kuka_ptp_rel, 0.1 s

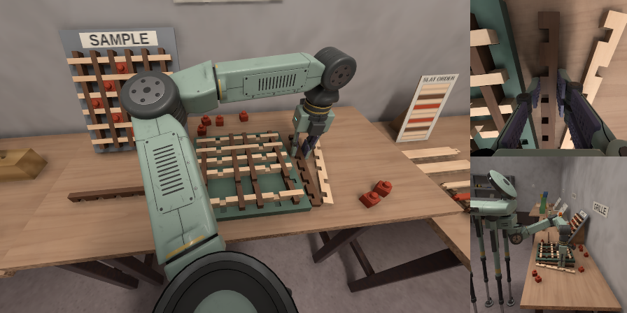R joints -23 110 80 108 68 93 -81, 599 -257 23, 1 0 -100, -12 -99 0, 23. Torso joints 506. Base. Head -7 47. Camera 235 -10 415, 68 -8 -73, -12 -99 0

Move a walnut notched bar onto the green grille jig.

PTP_REL {A1 0.01, A2 0.33, A3 -0.43, A4 -0.35, A5 -0.42, A6 0.39, A7 0.14}
GRIP(12.8)
